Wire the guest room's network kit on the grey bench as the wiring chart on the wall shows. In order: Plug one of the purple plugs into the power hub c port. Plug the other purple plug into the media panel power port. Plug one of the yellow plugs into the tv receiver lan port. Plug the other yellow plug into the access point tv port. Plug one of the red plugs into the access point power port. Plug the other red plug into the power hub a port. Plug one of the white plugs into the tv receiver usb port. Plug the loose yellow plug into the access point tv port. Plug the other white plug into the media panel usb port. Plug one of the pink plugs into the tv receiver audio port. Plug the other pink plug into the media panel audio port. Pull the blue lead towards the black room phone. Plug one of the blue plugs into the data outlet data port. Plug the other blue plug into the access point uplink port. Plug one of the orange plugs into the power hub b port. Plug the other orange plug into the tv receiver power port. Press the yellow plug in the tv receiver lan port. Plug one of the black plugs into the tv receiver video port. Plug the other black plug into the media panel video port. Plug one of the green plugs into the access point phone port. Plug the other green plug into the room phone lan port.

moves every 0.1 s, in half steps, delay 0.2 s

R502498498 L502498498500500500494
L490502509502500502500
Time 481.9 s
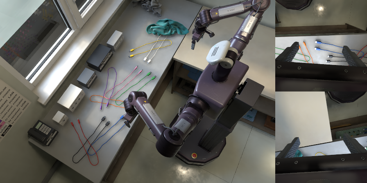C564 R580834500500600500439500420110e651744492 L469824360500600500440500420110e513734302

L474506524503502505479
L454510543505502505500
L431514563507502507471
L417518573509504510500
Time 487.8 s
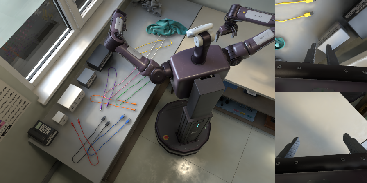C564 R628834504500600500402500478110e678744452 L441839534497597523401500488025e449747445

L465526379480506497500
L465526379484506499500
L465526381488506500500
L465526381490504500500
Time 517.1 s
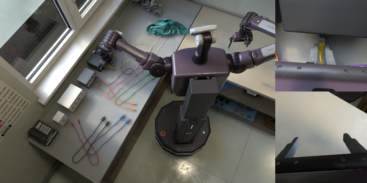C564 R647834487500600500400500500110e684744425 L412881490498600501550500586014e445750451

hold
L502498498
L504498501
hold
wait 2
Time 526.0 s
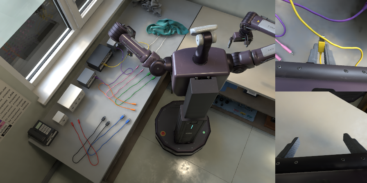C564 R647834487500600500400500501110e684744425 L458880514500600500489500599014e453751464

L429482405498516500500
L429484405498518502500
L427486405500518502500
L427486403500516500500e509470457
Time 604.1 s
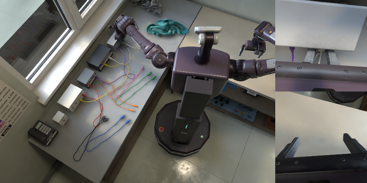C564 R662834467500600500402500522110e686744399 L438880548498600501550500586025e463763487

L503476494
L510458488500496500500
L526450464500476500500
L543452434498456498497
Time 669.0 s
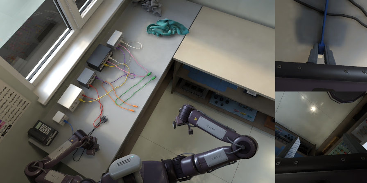C564 R542834351500600500402500480110e591744297 L395889328500600500512500599014e347788282

hold
L500480500
L498456500500498500500
L489434506500484500500
L477426514500468500500
L468438521500456500500e495474491
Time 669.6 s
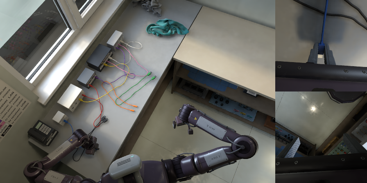C564 R542834351500600500402500480110e591744297 L395884329500600500511500599014e347787281

Re497496504 L464456524500446500500e498470498
L459468530500440500500e503470505
L454472531500436500500e502476502
L454478531500434500500e503480507
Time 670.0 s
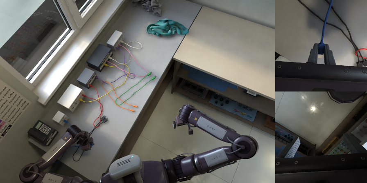C564 R542834351500600500402500480110e591744297 L389871333500600500479500598014e346781278

L454484531500432500500e503482509
L454490531500432500500e504488513
L454494531500434500500e504490513
L459496530502440500500e506486515
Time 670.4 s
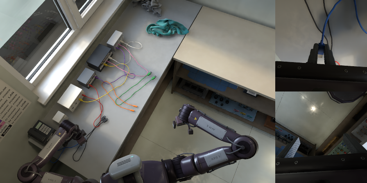C564 R542834351500600500402500480110e591744297 L378866341500600500434500575014e346776278

L465496527502448502500
L475498518500462502500
L484500510500476500500
L491498503
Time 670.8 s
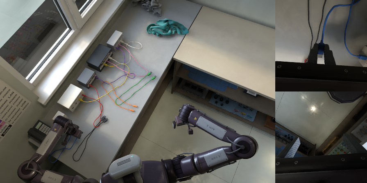C564 R542834351500600500402500480110e591743297 L369865348500600500407500537014e347774281

hold
L500498498500500500500
hold
B501499500
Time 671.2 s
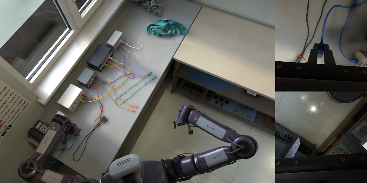C564 R542834351500600500402500480110e591744297 L367865349500600500404500527014e347775282

B507495500
B518486501
B529477501
B538470501
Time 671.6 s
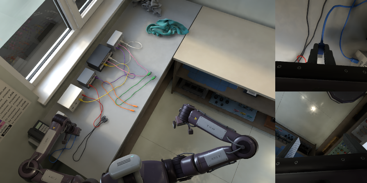C564 R543833351500600500402500480110e592744299 L367865350500600500404500527014e348775283

B542467501
B541467502
B535472502
B526479501
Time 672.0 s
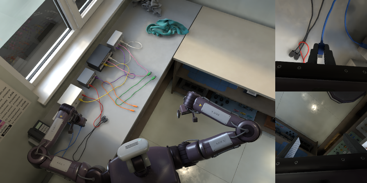C564 R552834370500600499402500479110e600744317 L376865369500600500404500526014e357775301

B513489500
hold
hold
hold
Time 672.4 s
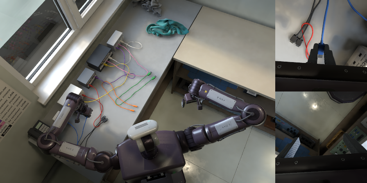C564 R559834384500600499402499479110e607744330 L383865382500600500403500526014e363775313

hold
hold
hold
hold
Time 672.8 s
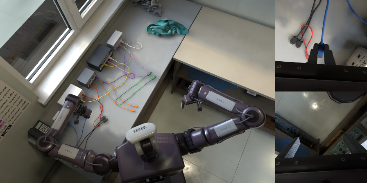C564 R557833382500600500402500479110e607744330 L382865380500600500403500526014e363775313

hold
hold
hold
hold
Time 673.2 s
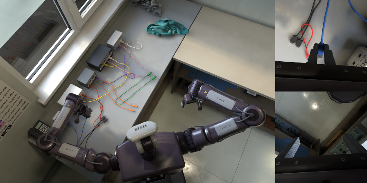C564 R558834383500600500402500479110e607744330 L382865381500600500403500526014e363775313

L495500503500488500500
L489502506500474500500
L480504513500458500500
L472506520500444500500
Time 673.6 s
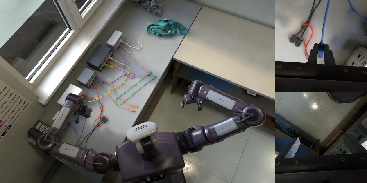C564 R558834383500600500402500479110e607744330 L382865381500600500403500522014e363775313

L468510523500434500500
L465510525502428500500
L464510524502426500500e510506526
L463510526502426502500e510504526
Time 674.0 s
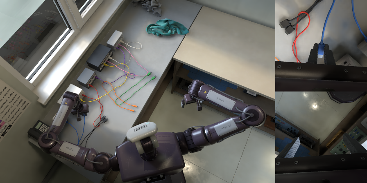C564 R558834383500600500402500479110e607744330 L377867385500600500401500489014e364776317

L463516526502428502500e512508528
L463520526502432502500
L461528526502448500500
L462538524502466500500
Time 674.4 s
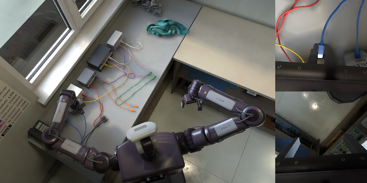C564 R558834383500600500402500479110e607744330 L368870392499600500427500432014e366778322

L466536519502482502500
L476530512
L489516504
hold
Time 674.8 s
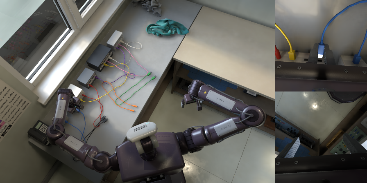C564 R558834383500600500402500479110e607744330 L360878398499600501450500413014e370783328

hold
hold
L498498498
L496498501
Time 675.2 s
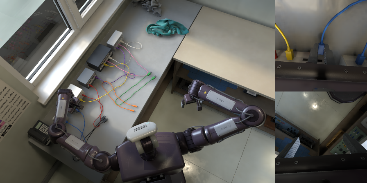C564 R558834383500600500402500479110e607744330 L358880399498600501450500413014e370784329

L493498503
L491498503
L491498503
L491498503
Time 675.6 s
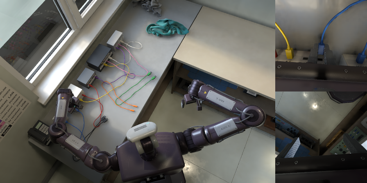C564 R558834383500600500402500479110e607744330 L357880399498600501450500413014e371784330

L491498503
L491500505502500502500
L489498504
L487498506
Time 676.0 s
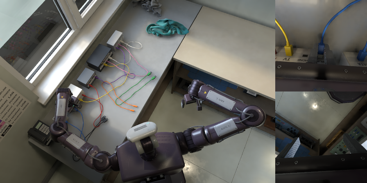C564 R558834383500600500402500479110e607744330 L355880400499600501450500413014e372784332

L487498506502500502500
L485498508
L482498509503500505500
L478498511
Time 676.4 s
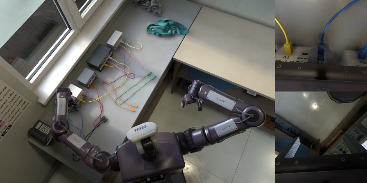C564 R558834383500600500402500479110e607744330 L354880401498600501450500414014e373785333

L485498508
L491498505
L496498501504498503500
L500498498502500500500
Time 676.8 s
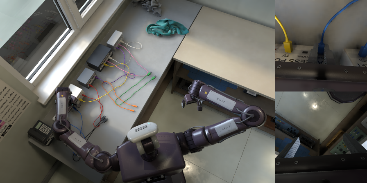C564 R558834383500600500402500479110e607744330 L353880402498600501449499414014e374785335

L503498496
L503498496500500500500
hold
hold
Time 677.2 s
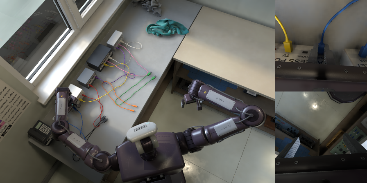C564 R558834383500600500402500479110e607744330 L353880402498600501450500414014e373785333

hold
L503498496500500500510
L503498496500500500509
hold
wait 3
